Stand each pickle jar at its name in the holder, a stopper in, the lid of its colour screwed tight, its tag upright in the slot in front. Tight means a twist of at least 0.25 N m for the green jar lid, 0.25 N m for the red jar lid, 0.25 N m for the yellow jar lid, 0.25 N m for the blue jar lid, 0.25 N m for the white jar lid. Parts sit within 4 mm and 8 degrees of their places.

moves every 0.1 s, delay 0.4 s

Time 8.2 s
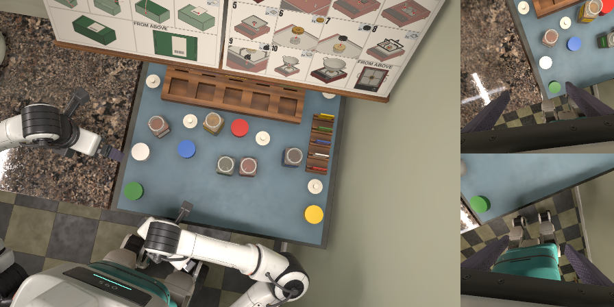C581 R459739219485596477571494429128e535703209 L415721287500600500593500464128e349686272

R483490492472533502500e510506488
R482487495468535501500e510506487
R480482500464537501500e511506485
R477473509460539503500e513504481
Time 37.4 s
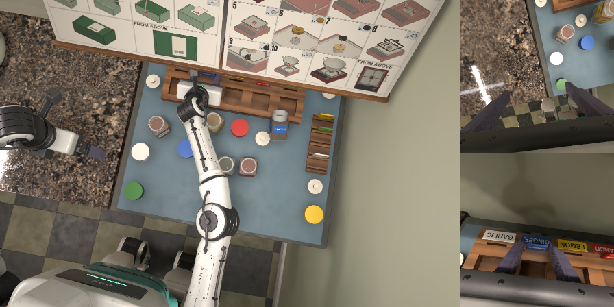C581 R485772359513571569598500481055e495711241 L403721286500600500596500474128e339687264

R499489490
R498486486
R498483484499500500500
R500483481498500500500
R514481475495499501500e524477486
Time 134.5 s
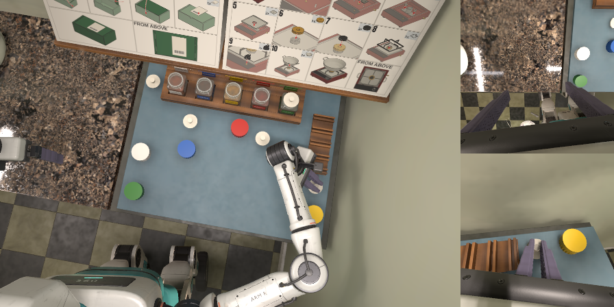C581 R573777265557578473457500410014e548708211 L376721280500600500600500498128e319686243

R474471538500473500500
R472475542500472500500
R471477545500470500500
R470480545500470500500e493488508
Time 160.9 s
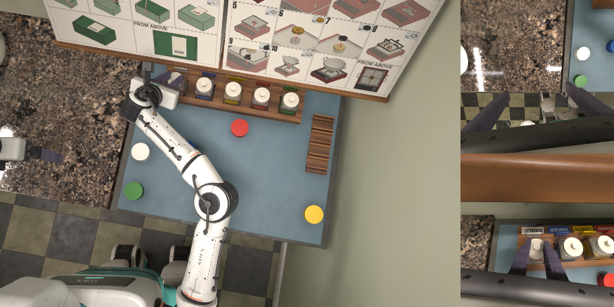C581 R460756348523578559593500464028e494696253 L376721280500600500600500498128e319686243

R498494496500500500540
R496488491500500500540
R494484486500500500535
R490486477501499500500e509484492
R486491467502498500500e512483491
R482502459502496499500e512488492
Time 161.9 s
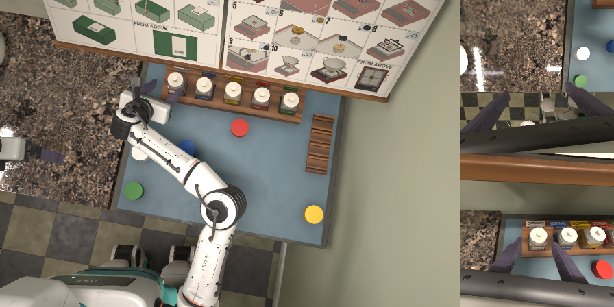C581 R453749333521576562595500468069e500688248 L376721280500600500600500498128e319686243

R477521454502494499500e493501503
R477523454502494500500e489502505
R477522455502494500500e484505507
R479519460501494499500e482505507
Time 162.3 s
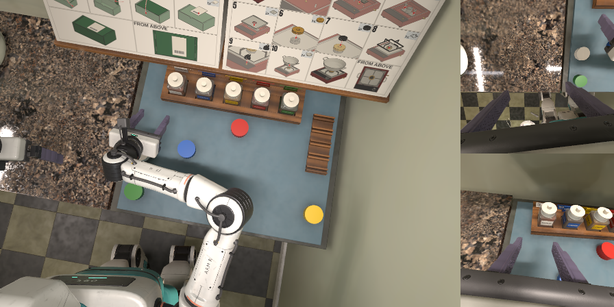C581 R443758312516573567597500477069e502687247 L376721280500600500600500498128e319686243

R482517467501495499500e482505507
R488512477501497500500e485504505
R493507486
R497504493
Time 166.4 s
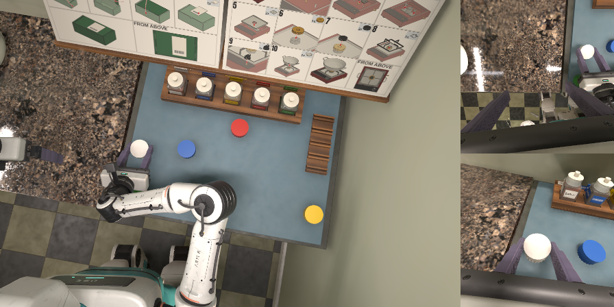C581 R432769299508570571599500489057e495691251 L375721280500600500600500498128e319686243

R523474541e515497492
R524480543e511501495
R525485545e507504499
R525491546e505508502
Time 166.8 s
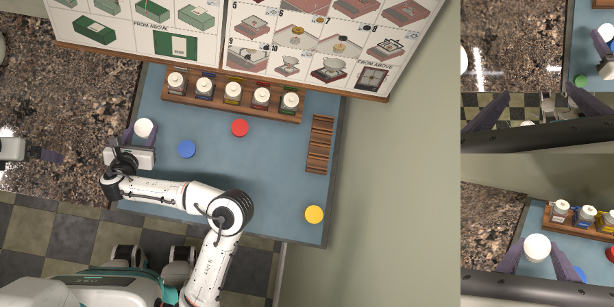C581 R440753314508570571599500489057e504685245 L376721280500600500600500498128e318686243

R525497545e502511504
R522502540e499511505
R518505533
R512506522
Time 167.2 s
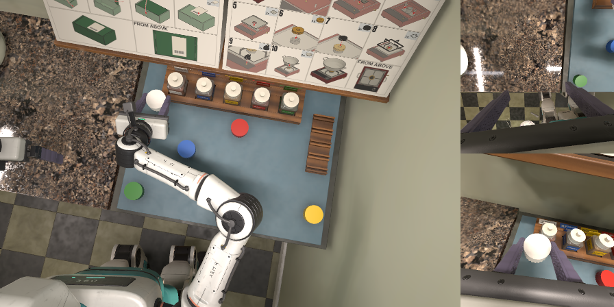C581 R451747334508570571599500489057e507687245 L376721280500600500600500498128e319686243

R506506512
R502504505
hold
hold
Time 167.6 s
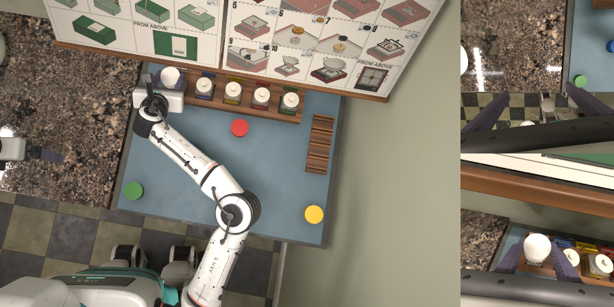C581 R459748349508570571599500489057e506692247 L376721280500600500600500498128e319686243

hold
hold
R499505499
R499509499
R500511499
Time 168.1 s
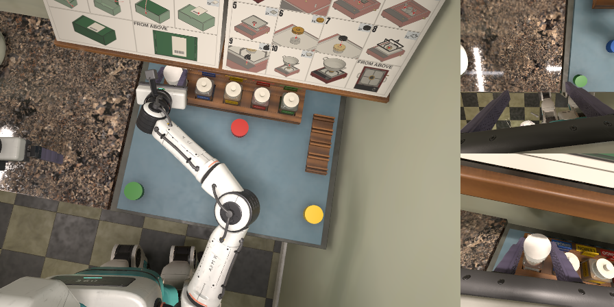C581 R460749350508570571599500489057e506693248 L376721280500600500600500498128e319686243

R500511500
R500512500
R500511500
R500508500500499500500
R501505500500500500500
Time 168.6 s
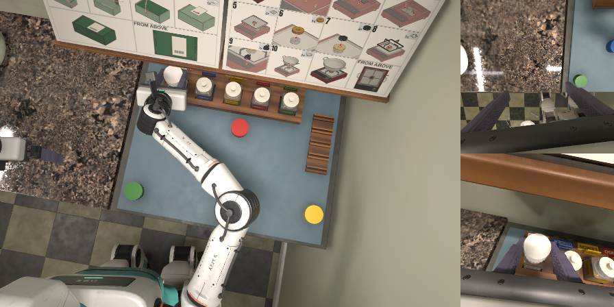C581 R460753350508570571599500489057e506694248 L376721280500600500600500498128e319686243

R501502500500504500500
R501502500499509500500e486496504
R501502499499516500500
R502503499500523500500
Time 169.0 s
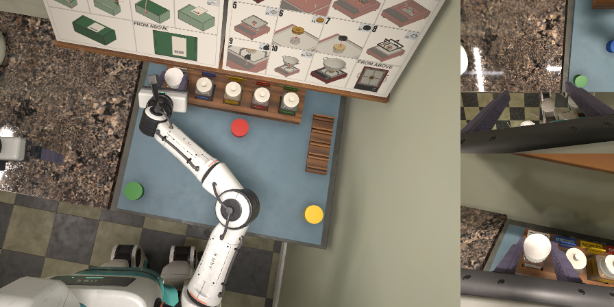C581 R459757350507569572599500490057e506696249 L376721280500600500600500498128e319686243

R502502499500528500500
R502502499499530500500
R502502499500529500500
R502502499500526500500
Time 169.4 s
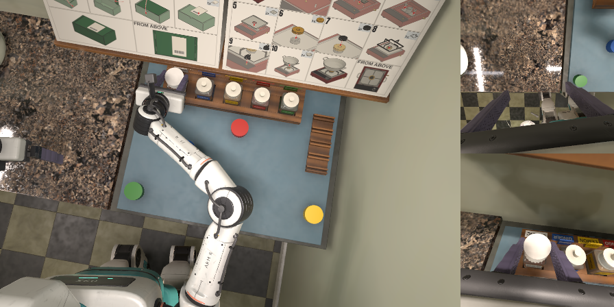C581 R460757350521569569596500471057e496695252 L376721280500600500600500498128e319686243

R501502499500519500500
R501502499500512500500
hold
R500502500500501500500
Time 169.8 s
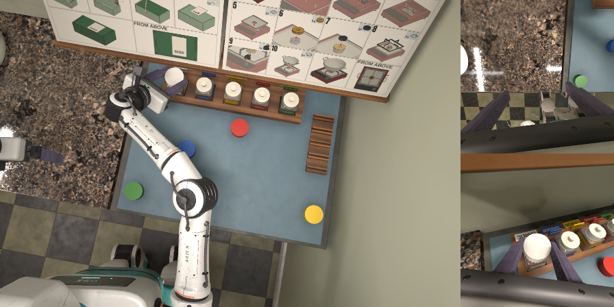C581 R461757349548570553575500433057e473702256 L375721280500600500600500498128e319686243

hold
hold
R500502500500500500514
R500502500500500500512
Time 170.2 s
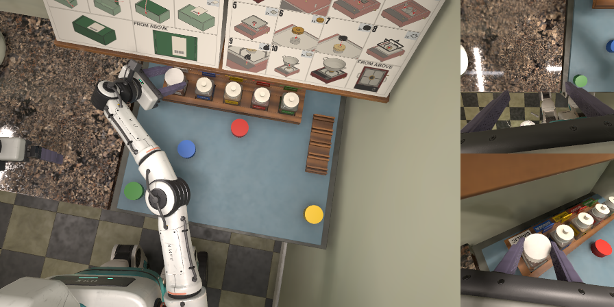C581 R461757349556570546563500423057e465705256 L376721280500600500600500498128e319686243

hold
hold
hold
hold
hold
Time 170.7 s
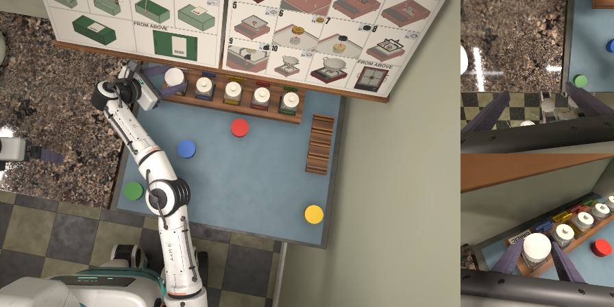C581 R461757349556570545563500423069e465705256 L376721280500600500600500498128e319686243

hold
R500499501500495500500
R500499501500489500500e527485501
R500499501500482500500
R499501501499474500500
R498500501499469501500e558483491
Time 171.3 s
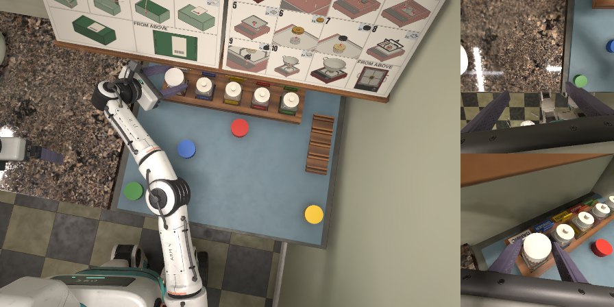C581 R461757349554569547566500425069e468704256 L375721280500600500600500498128e319686243

R497500501499467501500
R497501500500466500500
R497501500500465500500e550501483
R497501500499465501500
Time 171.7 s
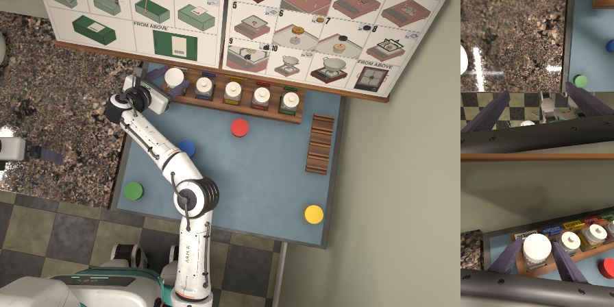C581 R461757350534569563588500453069e489696254 L376721280500600500600500498128e319687243

R497501500499466501500
R497500500500468500500
R498500500500470500500
R498499500500477500500
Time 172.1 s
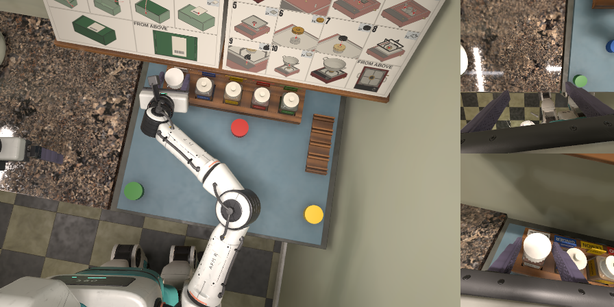C581 R459757349492570571599500511069e511696247 L376721280500600500600500498128e319686243

R499499500501484500500
R499500499500491500500
R500501499500497500500
hold
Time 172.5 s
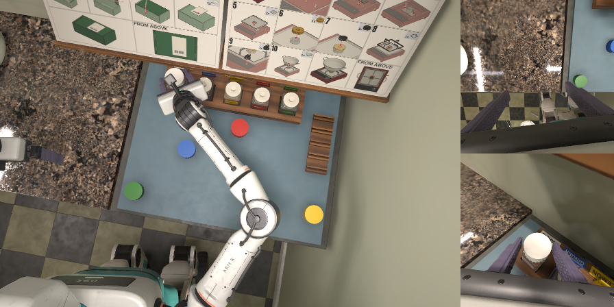C581 R458757349467570564589500545069e520704243 L376721280500600500600500498128e319686243

R500501500
R500500500500500500460
R500500500500500500460
R500500500500500500460
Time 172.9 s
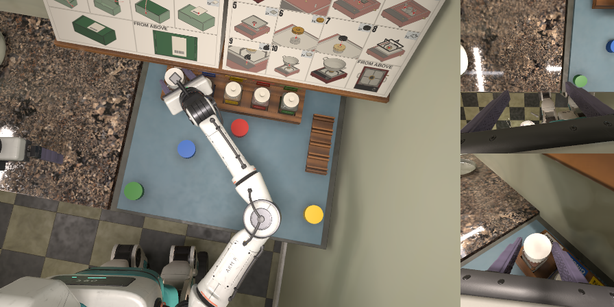C581 R458757349462570561585500552069e521706243 L376721280500600500600500498128e319686243

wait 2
R500500500500500500490
R500500500500500500490
R500501501500503500490e498493500
R501501501500508500500
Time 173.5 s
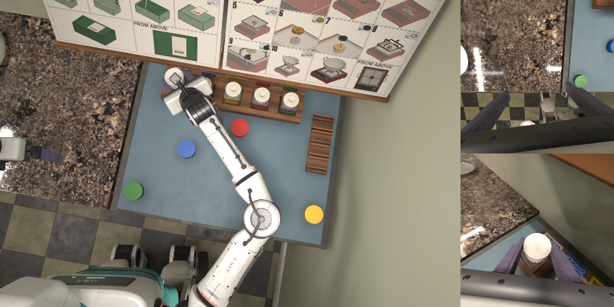C581 R458757349462569561585500552057e521706243 L376721280500600500600500498128e319686243

R501502501500516499500
R502503501499522499500e488485504
R503503501499527500500e484493508
R503503501499531500500
R503502501499534499500
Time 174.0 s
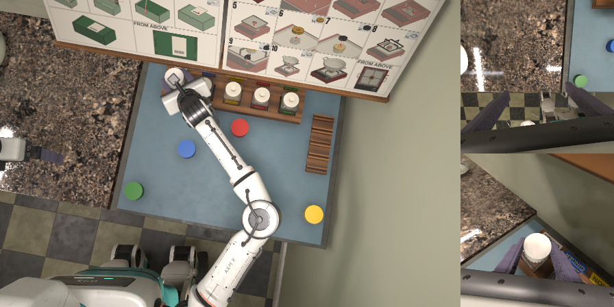C581 R458757349474570567593500536057e519701243 L376721280500600500600500498128e319686243

R503502501500535499500
R504502500500535500500
R504502500500535500500e445503516
R504502500500534500500e441507513
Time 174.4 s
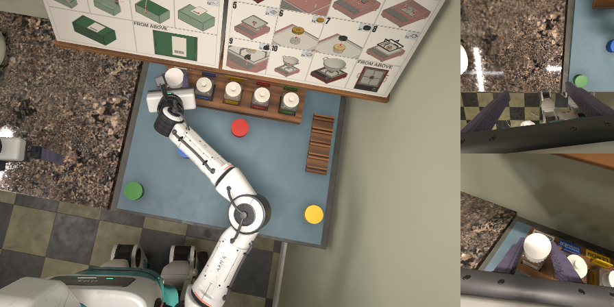C581 R459757350508570571599500489057e509697248 L376721280500600500600500498128e319687243

R503502499500531499500
R502502499501526499500
R502502499501519500500
R501502499500512500500
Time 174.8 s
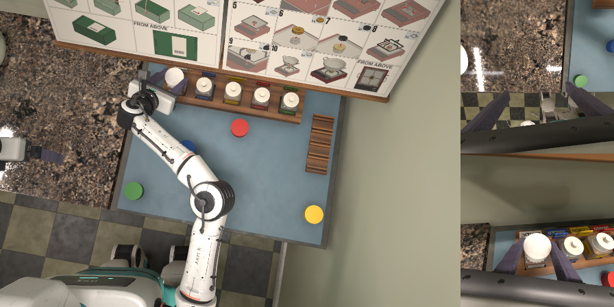C581 R461757349539570560584500446057e485699255 L375721280500600500600500498128e319686243

hold
hold
hold
R500502501499500500514
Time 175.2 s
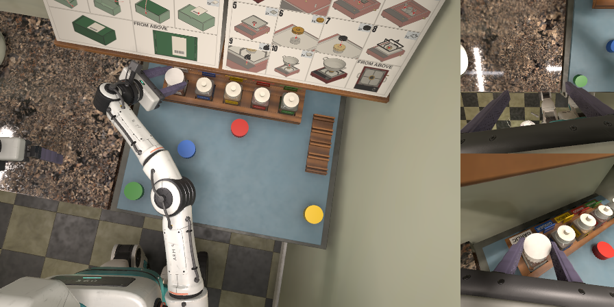C581 R461757349555570546563500423057e465706256 L375721280500600500600500498128e319686243

R500502501499500500512
hold
R500502500
hold
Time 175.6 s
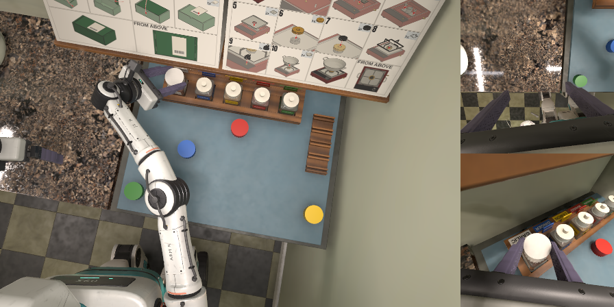C581 R461757349556570545562500422057e464706256 L376721280500600500600500498128e319686243

hold
R500499500500498500500
R500499501500493500500
R500498502500487500500
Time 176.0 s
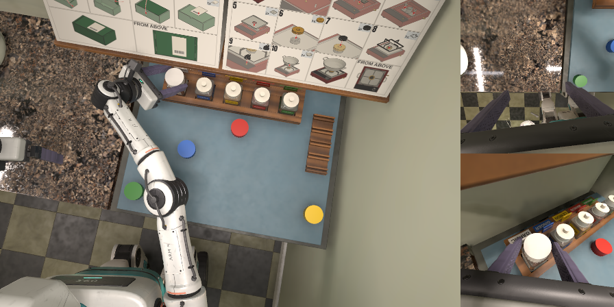C581 R461758349556570545563500422069e464707256 L376721280500600500600500498128e319687243

R500499502500479500500
R498500501500472500500e557480494
R498500501500468500500
R497501500499465501500
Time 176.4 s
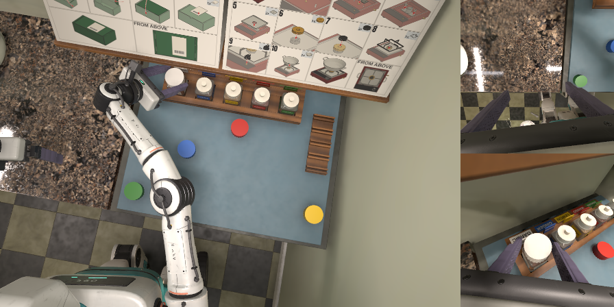C581 R461757349551569551570500429069e473703256 L375721280500600500600500498128e319687243

R497501500499463501500e556498483
R497500500500463500500
R496500500499464500500
R496501500499466501500
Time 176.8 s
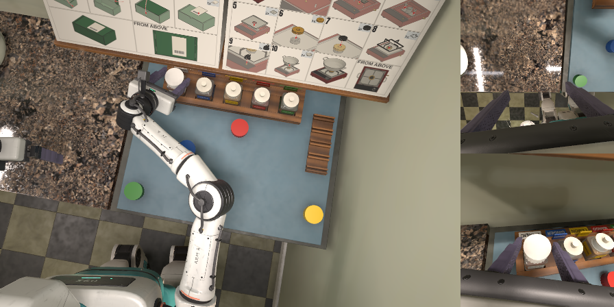C581 R460757350522569568595500469069e498697252 L375721280500600500600500498128e318686243

R498501500500469501500
R499500500500471500500
R498499500500474500500
R498500499501479500500
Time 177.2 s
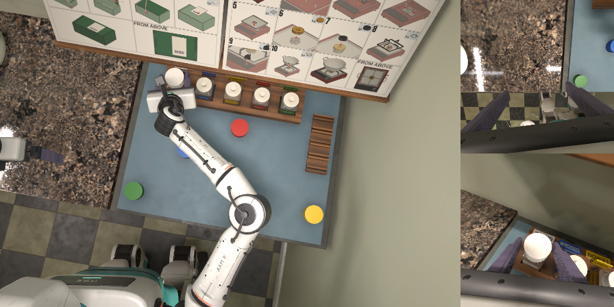C581 R459757350483570570597500523069e517700245 L376721280500600500600500498128e319687243

R499501499501485500500e501510500
hold
R499500499500498499500
hold
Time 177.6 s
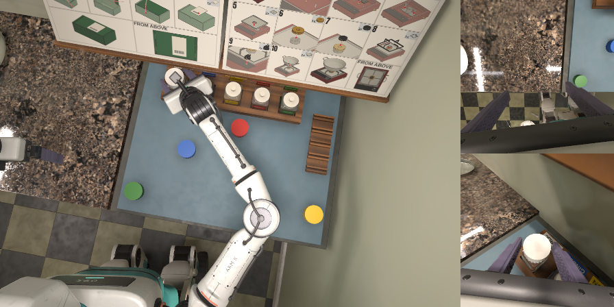C581 R458757349458569559582500558069e521709243 L376721280500600500600500498128e319686243

R500500500500500500500
hold
R500500500500500500460
R500500500500500500460
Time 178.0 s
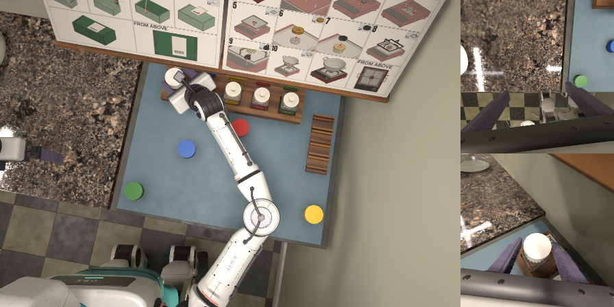C581 R458757349455569556578500563069e521709244 L376721280500600500600500498128e319686243

R500500500500500500460
hold
R500500500500500500460
R500500500500500500490
R500500500500501500490
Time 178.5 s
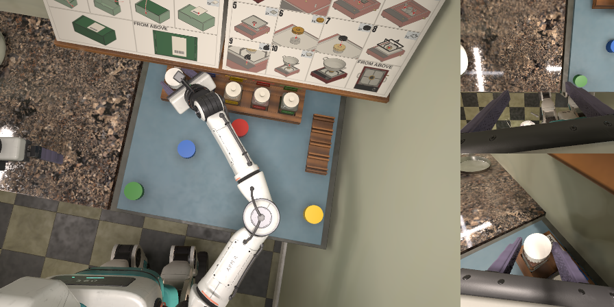C581 R458757349455569556578500563059e521709244 L376721280500600500600500498128e319686243

R501501501500506500490
R501502501500512500500
R502502501500520500500
R502503501499525500500
R502503501499528499500e487490506
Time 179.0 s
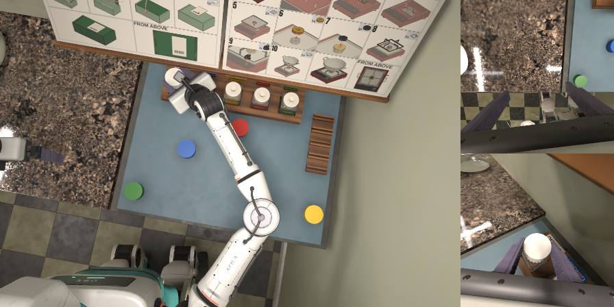C581 R458757349455569557579500562057e521708243 L376721280500600500600500498128e319686243

R503503501499531500500e482503512
R503502501500534500500
R504502500500536500500
R504502500499537500500
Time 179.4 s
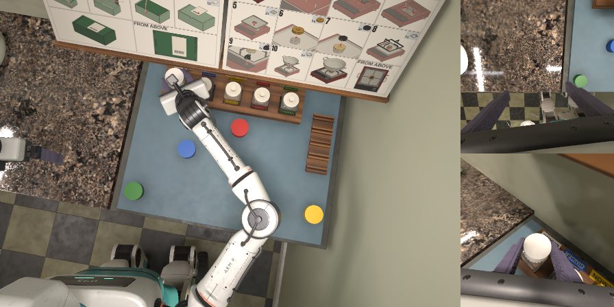C581 R459757350476569568594500534057e518701244 L375721280500600500600500498128e319686243

R504502500499538500500e443500518
R503502499500536500500e439503515
R503502499500533500500
R502502499500529500500
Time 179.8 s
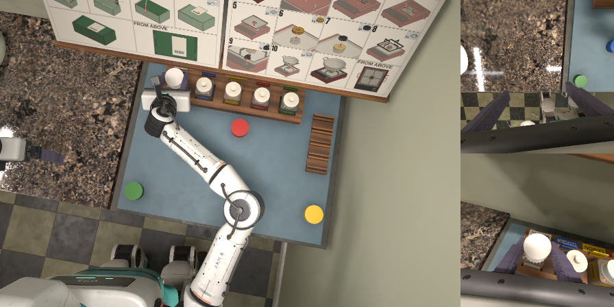C581 R460757350513569571598500482057e502701252 L376721280500600500600500498128e319686243

R501502499501521500500
R501502499501513500500
R501502500500506500500
R500502500
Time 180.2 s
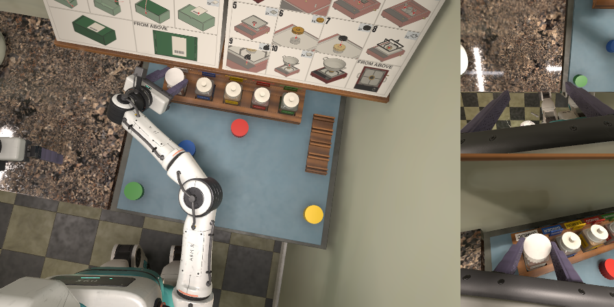C581 R461757349547570554575500434057e475705256 L375721280500600500600500498128e319686243

hold
hold
R500502500499499500514
R500502500499499500512
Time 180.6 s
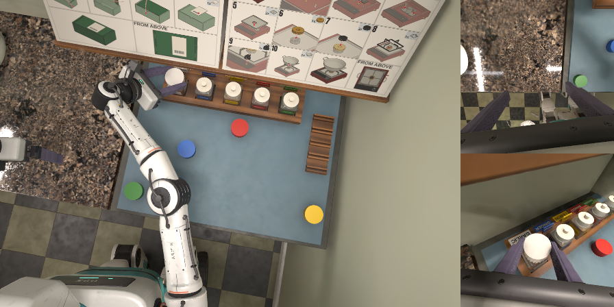C581 R461757349556569545562500422057e465708256 L375721280500600500600500498128e319686243

hold
hold
R500500501500499500500
R500499501500495500500
R500498501500488500500
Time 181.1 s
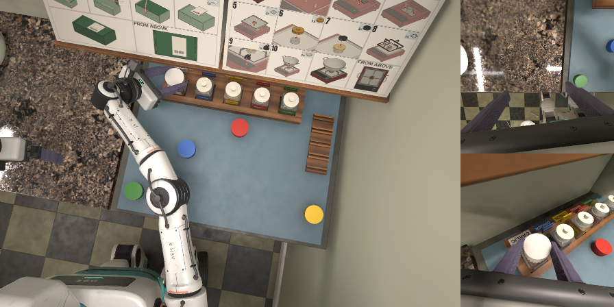C581 R461758349556570545563500422071e465708256 L376721280500600500600500498128e319686243

R499499502500480500500
R498500502500474501500e555484496
R498500501500469501500
R498501500499465500500
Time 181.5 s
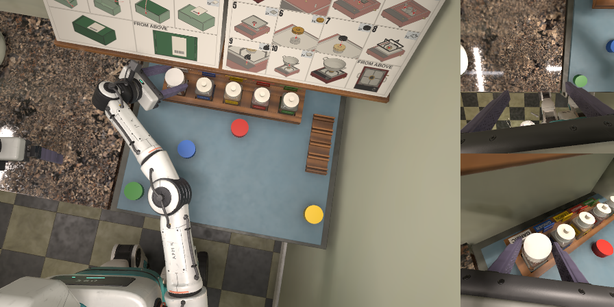C581 R461758349552569550569500428069e472706256 L375721280500600500600500498128e319686243

R497501500499463500500
R496500501500463501500e551502481
R496500500499464501500e542504481
R497500500499465500500e533507483
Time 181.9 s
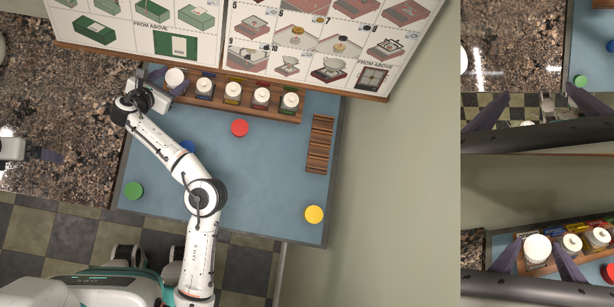C581 R460758350525569568594500466069e498701253 L376721280500600500600500498128e319686243

R498501500500467500500
R498500500500469500500
R498500499500472500500
R498500499501479500500
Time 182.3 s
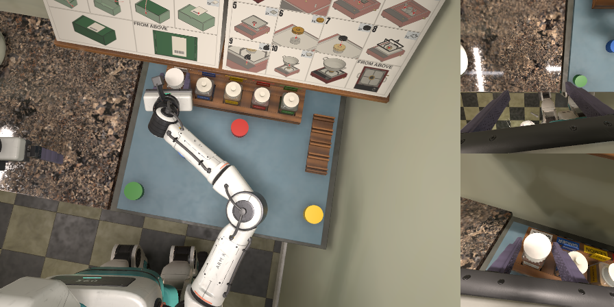C581 R459758350490570571599500514069e517703245 L376721280500600500600500498128e318686243

R499500499501486500500
R499500500500492500500
hold
R500500500
